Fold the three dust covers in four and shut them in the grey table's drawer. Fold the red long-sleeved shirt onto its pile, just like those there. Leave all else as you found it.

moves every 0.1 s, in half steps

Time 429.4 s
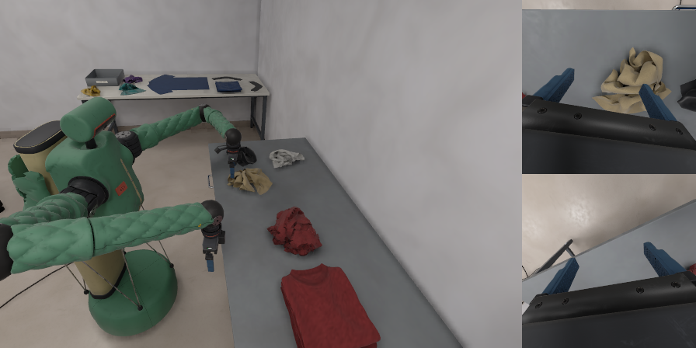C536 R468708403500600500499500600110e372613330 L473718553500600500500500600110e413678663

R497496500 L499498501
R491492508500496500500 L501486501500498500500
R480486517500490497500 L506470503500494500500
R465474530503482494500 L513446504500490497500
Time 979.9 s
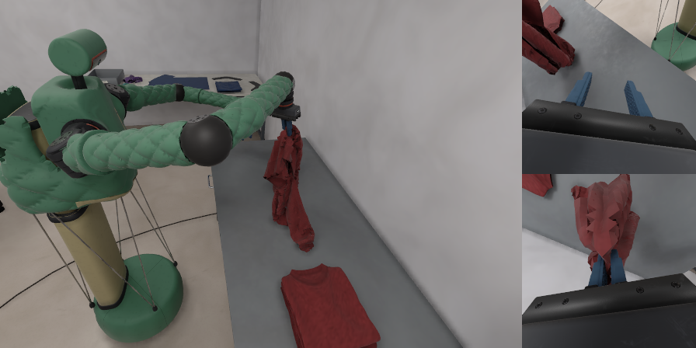C536 R536626501521598506422513561008e470575382 L488691603494558419427552543056e368651677

R487400529504512490500e498458538 L502484515474482517500
R489400528505512491500e497456540 L501484514474482517500
R487398529507512490500 L502484515473482519500
R486396528508514488500 L501484514473482519500
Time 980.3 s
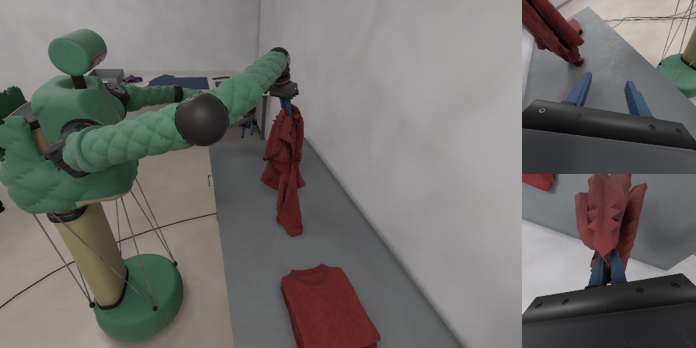C536 R534606508528596507429516568008e468565386 L489688607498541409416548524056e365654677

R487398526509514487500 L502486515476482518500
R489398525511514485500e491460535 L501484517476482518503
R489398525511514485500e489458533 L504484517474482517500
R487398523512514487500e489460533 L502486518473482519500e497532492
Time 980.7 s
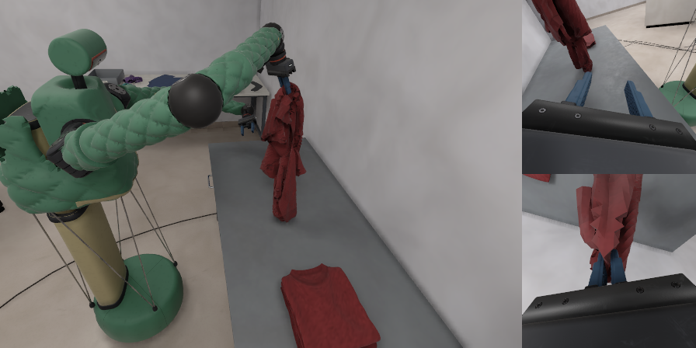C536 R532586514538592510438518576008e464555390 L490686611506525403408539504059e361656677

R487396523512514487500e489462536 L502486518473482519500e495544488
R487396523512516484500e488462538 L504486517473482519500e491552486
R488394522512516484500e488462540 L505484518474482517500e489552485
R487396523513514485500e488462540 L504484520474482517500e489552485
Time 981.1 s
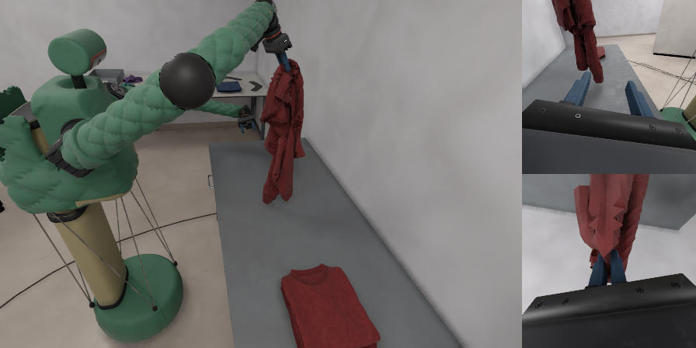C536 R530566519548587513448517584008e460546395 L491683615516508402404526486059e356664676

R488396522513514485500e485462543 L504484520474482517500e486550485
R487396523512516484500e486462546 L504486520473482519500e485550484
R487394523512516484500e484462550 L504486520471482517500e486552482
R488400522512514487500e486464549 L504486520474482517500e485558478
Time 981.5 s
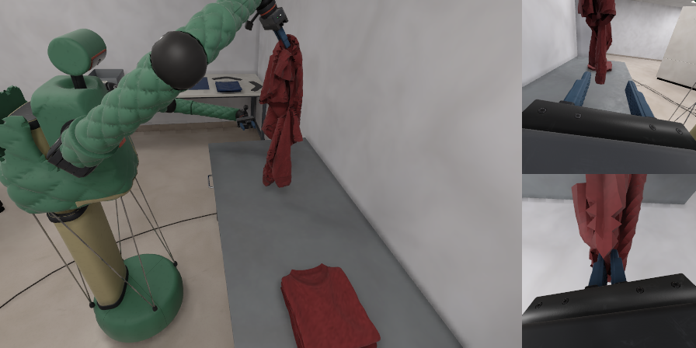C536 R528545525558580514458515590008e455537401 L492681620528492404405509471059e350672675

R490414518511512488500e488472543 L502488515480484514500e489558477
R491438510507508490500e494482537 L502490510484488509500e496550478
R496466502e502494528 L502492504490494505500e506532484
hold
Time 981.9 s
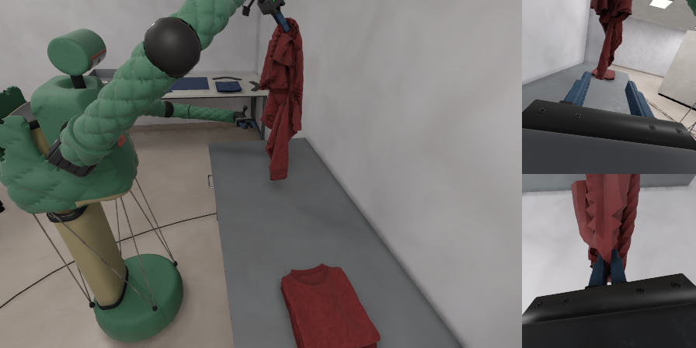C536 R526535527563577514463513592008e451532405 L493680622536485408407500464059e346680672

hold
hold
R494496497501502499500
hold
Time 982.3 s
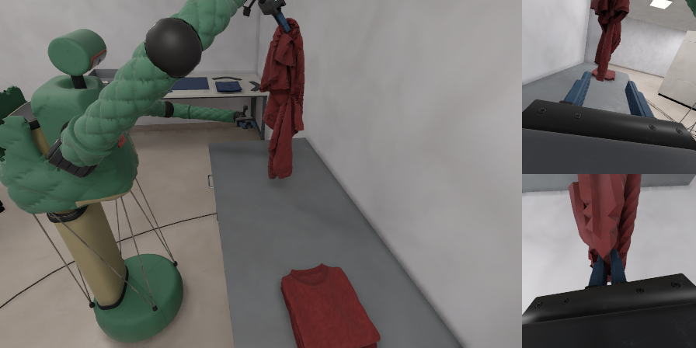C536 R527535527563576514464513592008e451532405 L493680622536485408407500464059e346680672

R494494497
hold
hold
L498496496
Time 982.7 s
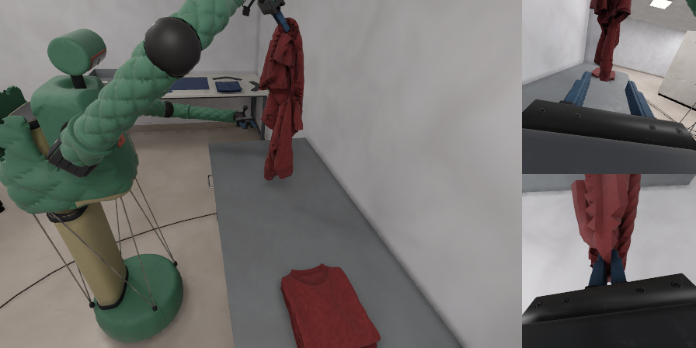C536 R527535527563576514464513592008e451532405 L493680622536485408407500464059e346680672

hold
hold
hold
hold
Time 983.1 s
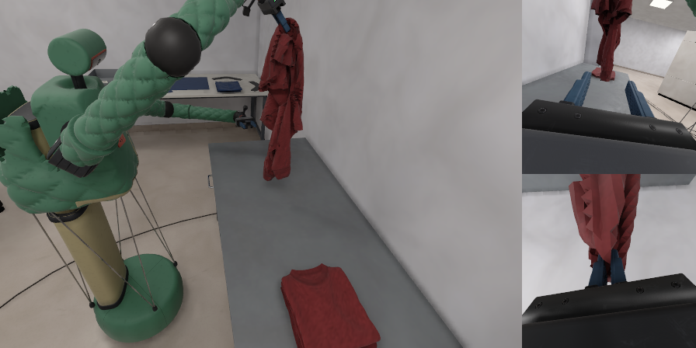C536 R527535527563576514464513592008e451532405 L493680622536485408407500464059e346680672

hold
hold
hold
hold
